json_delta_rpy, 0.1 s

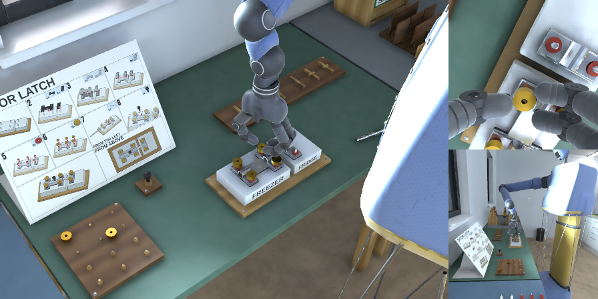R 502 -186 75, -1 0 -100, -100 -8 1, 19, tips 0 -22 158, 15 21 160, -15 20 159. Base. Camera 48 766 1111, 36 -61 -71, -86 -52 1

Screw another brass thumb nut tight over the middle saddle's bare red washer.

{"arm": {"position": {"x": -0.3, "y": 0.9, "z": 0.3}, "rotation": {"roll": 0.0, "pitch": 0.0, "yaw": 6.8}, "grip": 0.10, "thumb": {"thumb_x": 0.0, "thumb_y": 3.2, "thumb_z": -1.5}, "index": {"index_x": 0.0, "index_y": -1.6, "index_z": -1.5}, "middle": {"middle_x": 0.0, "middle_y": -2.7, "middle_z": -1.5}}}
